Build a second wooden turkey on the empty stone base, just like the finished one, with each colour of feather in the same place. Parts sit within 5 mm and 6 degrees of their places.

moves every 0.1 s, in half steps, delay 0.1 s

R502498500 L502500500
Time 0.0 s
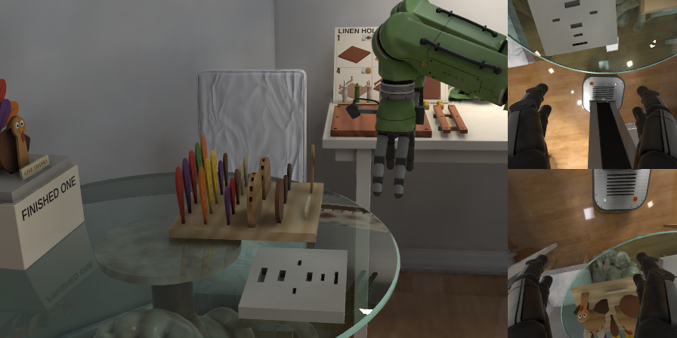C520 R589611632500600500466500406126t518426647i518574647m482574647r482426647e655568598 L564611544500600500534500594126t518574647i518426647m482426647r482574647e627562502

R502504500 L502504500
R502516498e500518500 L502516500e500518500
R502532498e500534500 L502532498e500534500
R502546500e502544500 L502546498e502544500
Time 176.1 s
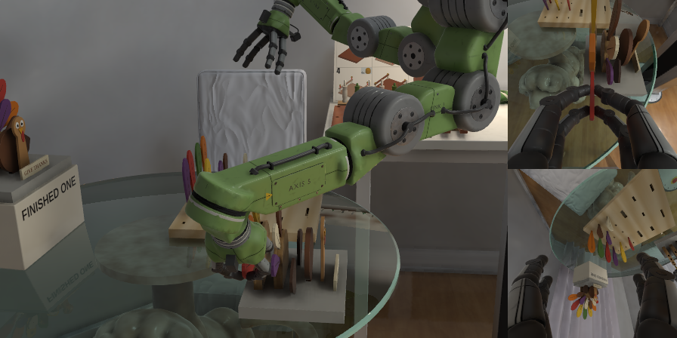C520 R502584705454583467558500418126t518426647i518574647m482574647r482426647e575564670 L495634504511572568599500484000t518507647i518491646m482491646r482508646e551573503

L503502510
L504504512
L504502512
L503502510
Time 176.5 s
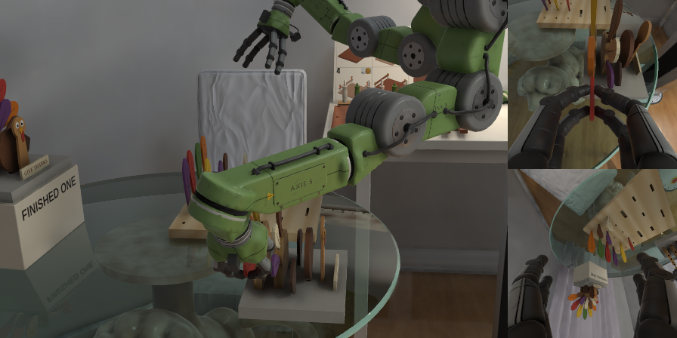C520 R502584705454583467558500418126t518426647i518574647m482574647r482426647e575564670 L496634507511572568599500484000t518507647i518491646m482491646r482508646e552574505

L503502510
hold
hold
hold
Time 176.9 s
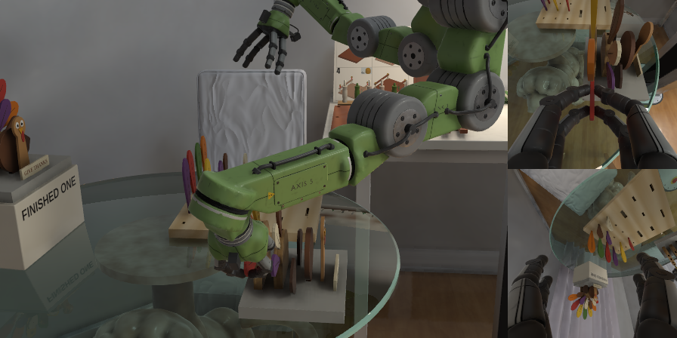C520 R502584705454583467558500418126t518426647i518574647m482574647r482426647e575564670 L496635508511572568599500484000t518507647i518491646m482491646r482508646e553574506

hold
R495510491500504500500t500505500i500495500m500495500r500505500 Lt500494497i500510495m500510496r500491496
R488520483500510500500t500511500i500489500m500489500r500511500 L502500500t500501500i500501500m500501500r500499500
R487522479500518498500t500511500i500489500m500489500r500511500 Li500499500m500499500r500501500
R487520479498524498500t500509499i500489499m500489499r500511499 Lt500501500i500499500m500498500r500501500
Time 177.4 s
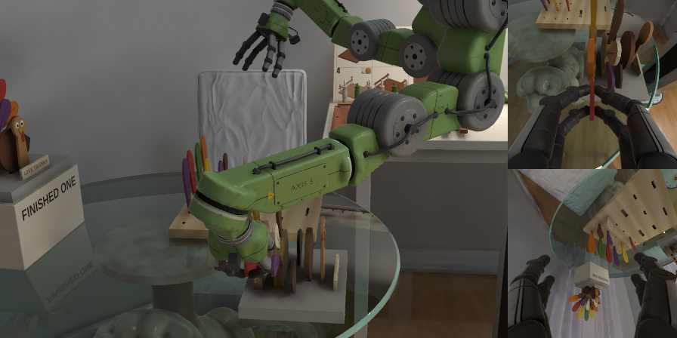C520 R501586704454583468556500417125t518430647i518570647m482570647r482430647e575566668 L496635508511572568599500484001t518508647i518491646m482491646r482508646e553574506

R487520479497530496500t500506500i500489500m500489500r500511500 L502498500t500502500i500498500m500498500r500502500
R489520481497536496500t500505500i500489500m500489500r500511500 Lt500503500i500498500m500498500r500502500
R489518481497538496500t500506500i500488500m500488500r500512500 Lt500509500i500491500m500492500r500508500
R489520481497538496500t500507500i500489500m500489500r500511500 L502498498t500513500i500486500m500487500r500513500
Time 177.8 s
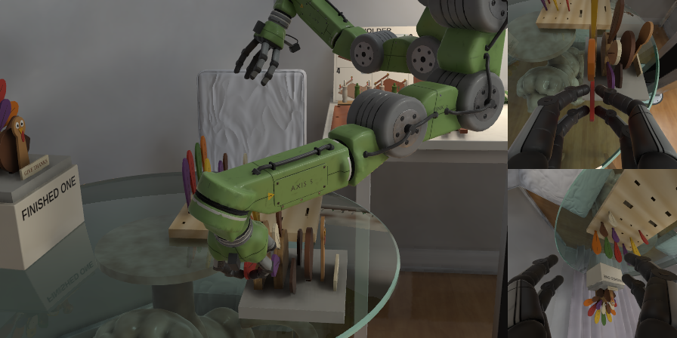C520 R498591700450584477539498408098t518442647i518555647m482555647r482445647e576573662 L496635508511572568599500484006t518511647i518488646m482489647r482511647e553574506

R489518481497536496500t500508500i500489500m500489500r500511500 L500494482t500516500i500482500m500483500r500517500
R489518481497536496500t500508500i500488500m500488500r500512500 L497488464t500517500i500481500m500482500r500519500
R487518481497538496500t500509500i500488500m500488500r500512500 L493480444t500517500i500481500m500481500r500519500
R487520481497538496500t500509500i500488500m500488500r500512500 L489476435498500500500t500517500i500482500m500481500r500519500
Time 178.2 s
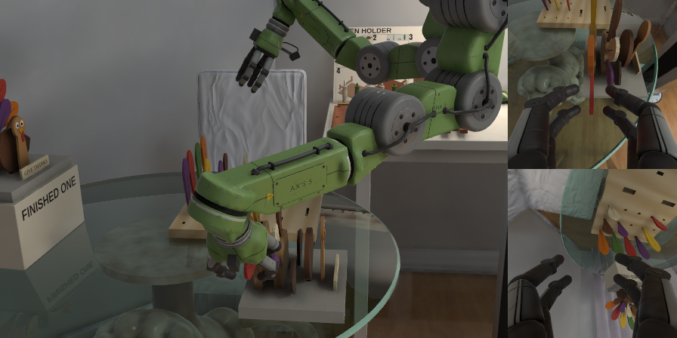C520 R495595696448585491509495401072t518452647i518540647m482540647r482460647e578578655 L495634505511572568599500484043t518529647i518470646m482471647r482528647e551573503

R490520483497538496500t500509500i500488500m500488500r500512500 L488472437490500501500t500513500
R490518483497538496500t500511500i500487500m500488500r500512500 L489470447480500503500i500494500r500508500
R490518483497538496500t500512500i500488500m500488500r500512500 L486464457473500506500
R490520485497536496500t500512500i500494500m500494500r500506500 L483460464467498506500
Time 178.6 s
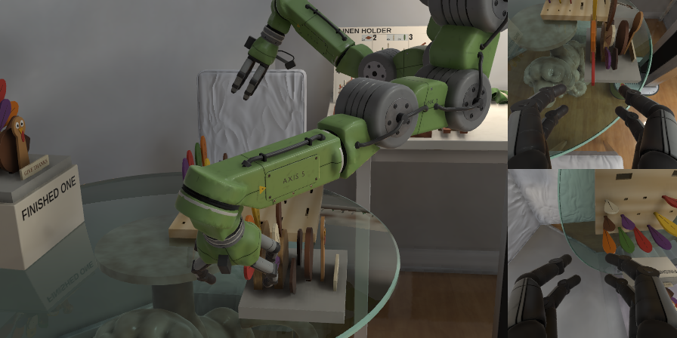C520 R492599693450586503483493402049t518462647i518527647m482527647r482473647e578582649 L493629493511575565599500484077t518546647i518454647m482454647r482545647e547567497

R490520485497536496500t500512500i500496500m500496500r500504500 L478456469463498507500
R488520483497538496500t500503499i500495498m500495498r500505498 L474450469463500507500
R488520483497538496500t500510496i500482493m500482493r500518493 L474450471462500505500
R488520483497538496500t500505500i500501500m500499500r500501500 L472448471460500505500e492478519
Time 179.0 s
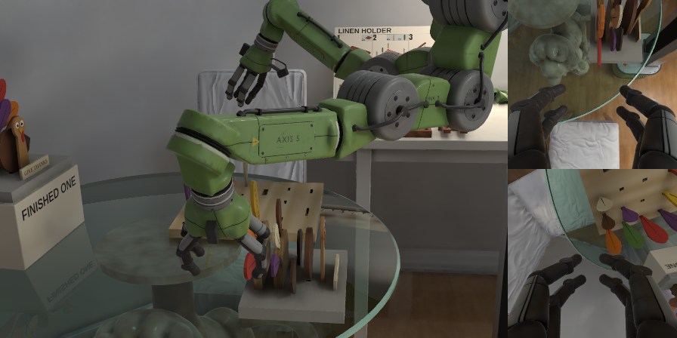C520 R489604689455588516454492412023t518478647i518517647m482517647r482483647e578583645 L488620483506591542599500485079t518548647i518453647m482453647r482547647e548565500

R488520483499536496500t500502501i500505502m500505502r500495502 L472450473461500507500e493476521
R488520485499536496500t500497501i500506502m500506502r500494502e491494491 L474450473463500507500e490488519
R490522485497538496500t500500501i500504501m500504501r500496501 L479458479469500506500
R488518485497538496500 L479460481473500506500
